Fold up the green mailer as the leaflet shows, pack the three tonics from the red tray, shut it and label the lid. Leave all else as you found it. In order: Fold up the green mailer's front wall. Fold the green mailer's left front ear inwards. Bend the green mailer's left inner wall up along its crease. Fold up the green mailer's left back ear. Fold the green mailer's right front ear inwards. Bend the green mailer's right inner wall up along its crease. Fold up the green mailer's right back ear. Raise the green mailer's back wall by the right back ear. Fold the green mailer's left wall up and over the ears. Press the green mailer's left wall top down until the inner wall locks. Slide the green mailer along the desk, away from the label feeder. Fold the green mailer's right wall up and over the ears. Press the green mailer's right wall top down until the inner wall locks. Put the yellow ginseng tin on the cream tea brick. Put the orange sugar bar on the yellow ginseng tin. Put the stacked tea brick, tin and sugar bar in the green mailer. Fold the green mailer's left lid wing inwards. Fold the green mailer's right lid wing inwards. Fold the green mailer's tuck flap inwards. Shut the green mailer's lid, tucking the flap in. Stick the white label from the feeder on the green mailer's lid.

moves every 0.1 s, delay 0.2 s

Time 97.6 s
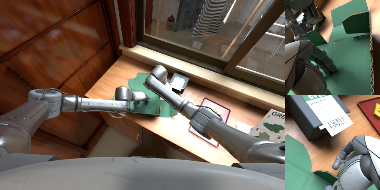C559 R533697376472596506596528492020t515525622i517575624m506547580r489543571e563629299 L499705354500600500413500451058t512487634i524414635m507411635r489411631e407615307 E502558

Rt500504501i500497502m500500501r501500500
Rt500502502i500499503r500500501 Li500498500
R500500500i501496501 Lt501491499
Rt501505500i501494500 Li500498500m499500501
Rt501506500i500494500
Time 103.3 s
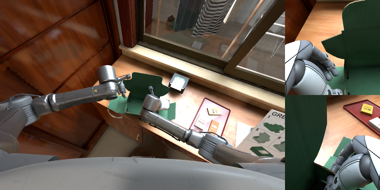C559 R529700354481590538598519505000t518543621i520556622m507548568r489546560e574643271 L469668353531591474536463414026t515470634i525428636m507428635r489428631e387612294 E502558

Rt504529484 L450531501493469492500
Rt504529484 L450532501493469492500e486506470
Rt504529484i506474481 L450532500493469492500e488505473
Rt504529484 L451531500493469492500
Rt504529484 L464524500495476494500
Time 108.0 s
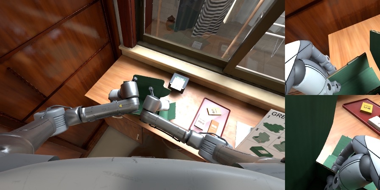C559 R530701353481590538598519504000t518543622i520556622m507548568r489546560e574643271 L465680350510599512597493477001t517457634i524439635m505440636r488442632e411628294 E502558

Rt504529485 Lt499508500i500491501m500492500r500493500
Rt504529485 L501499499t498512500i500489500m500489499r500489499
Rt504529485 Lt498509501m501490499r500491500
Rt504529485 Li500497500m501496499
Rt504529485 Lm501501500
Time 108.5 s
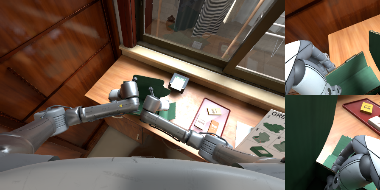C559 R530701353481590538598519504000t518543622i520556622m507548568r489546560e574643271 L465680350510599512597493477022t516467634i525428635m506429635r488431631e411628294 E502558

Rt504529485
Rt504529485
Rt504529485 L498497500500500499500m500502500
Rt504529485 L492488501499501495500
Rt504529485 L484482502497502488500t500499500i500501500m500501500r500502500
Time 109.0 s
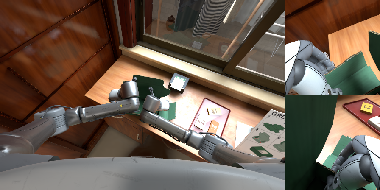C559 R530701353481590538598519504000t518543622i520556622m507548568r489546560e574643271 L465680350510599512597493477024t515468634i525428635m507429635r488429632e410628294 E502558

Rt504529485 L476489504495503480500i500504500m500499500
Rt504529485 L470501505493504473500t500499500m500499500e448486474
Rt504529485 L466508506492505468500t501493498i500503499m500503499e446483468
Rt504529485 L465511506492505466500t501484495i499506498m500507498e451482465
Rt504529485 L466513506492505465500t502478493i499509497m500508498e460483468
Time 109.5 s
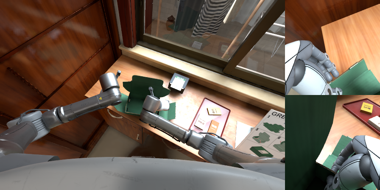C559 R530701353481590538598519505000t518543622i520556622m507548568r489546560e574643271 L455677351547588501586455474020t516466634i524431635m507429635r488431631e389622283 E502558

Rt504529485 L470516505493504469500t499504501i500498501m500499500
Rt504529485 L482525504497502481500t498513504i501496502m500497501
Rt504529485 L494535501
Rt504529485 L502541499500500499500m500499501
Rt504529485 L503538499
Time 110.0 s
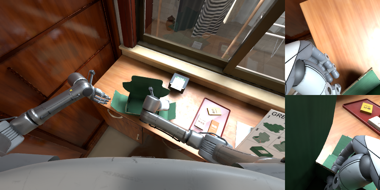C559 R530701353481591538598518505000t518543622i520556622m507548568r489546560e575643271 L445688353579561491558422475016t516465634i525432635m507432635r488431631e380619273 E502558

Rt504529485 L502524499
Rt504529485 L501509498
Rt504529485
Rt504529485 L501500499
Rt504529485 L503499499500500500500t500502500i500498500m500498500r500498500
